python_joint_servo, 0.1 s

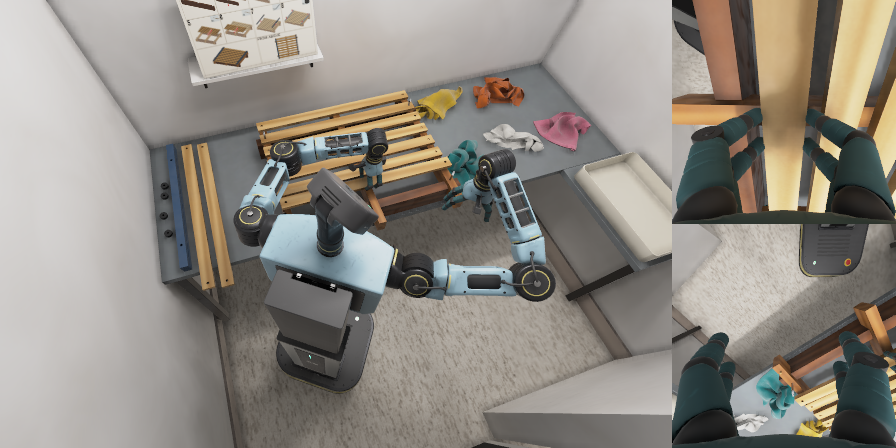R joints 144 80 -116 117 -69 111 128, 363 -351 315, 0 0 -100, 0 100 0, 112, tips 19 -66 131, 19 66 131, -19 66 131, -19 -66 131. L joints 83 9 -82 76 82 -96 -77, 489 -16 141, -1 2 -100, 81 59 0, 38, tips 18 27 130, 19 -28 131, -19 -28 131, -19 27 131. Torso joints 681. Base. Camera -299 -115 1245, 45 13 -88, 30 -95 2
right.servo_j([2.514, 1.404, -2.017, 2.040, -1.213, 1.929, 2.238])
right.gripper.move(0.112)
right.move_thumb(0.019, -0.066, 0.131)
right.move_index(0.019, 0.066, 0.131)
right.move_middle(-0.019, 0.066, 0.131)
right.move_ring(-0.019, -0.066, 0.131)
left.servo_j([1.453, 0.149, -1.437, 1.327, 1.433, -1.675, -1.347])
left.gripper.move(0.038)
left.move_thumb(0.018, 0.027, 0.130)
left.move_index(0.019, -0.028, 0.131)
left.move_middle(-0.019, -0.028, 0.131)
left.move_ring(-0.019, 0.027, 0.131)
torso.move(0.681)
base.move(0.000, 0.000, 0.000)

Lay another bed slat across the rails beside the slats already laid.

left.servo_j([1.453, 0.154, -1.436, 1.333, 1.433, -1.676, -1.346])
left.gripper.move(0.023)
left.move_thumb(0.018, 0.008, 0.125)
left.move_index(0.019, 0.004, 0.118)
left.move_middle(-0.019, 0.004, 0.118)
left.move_ring(-0.019, -0.003, 0.120)
